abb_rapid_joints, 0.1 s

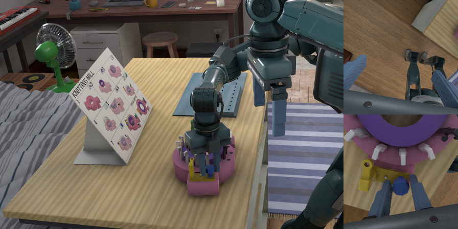R joints 76 7 -78 82 -106 98 149, 461 31 79, 0 -1 -100, -97 -24 0, 30. L joints 152 56 -121 94 -57 110 -145, 387 331 388, 0 0 -100, 0 -100 0, 110. Torso joints 388. Base. Camera 608 1077 800, -5 -89 -46, -99 11 -10
T_ROB_R: MoveAbsJ [76.0,6.7,-78.2,81.5,-105.6,98.1,148.6], vmax, fine, tool0;
T_ROB_R: g_MoveTo 30.3;
T_ROB_L: MoveAbsJ [151.6,55.8,-121.3,93.9,-56.6,109.9,-145.3], vmax, fine, tool0;
T_ROB_L: g_MoveTo 110.0;
Set_torso [387.6];
Set_base [0.0,0.0,0.0];

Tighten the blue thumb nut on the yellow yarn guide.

T_ROB_R: MoveAbsJ [77.4,7.1,-80.1,81.8,-104.0,96.5,123.1], vmax, fine, tool0;
T_ROB_R: g_MoveTo 34.0;
Set_base [-0.1,0.0,0.0];
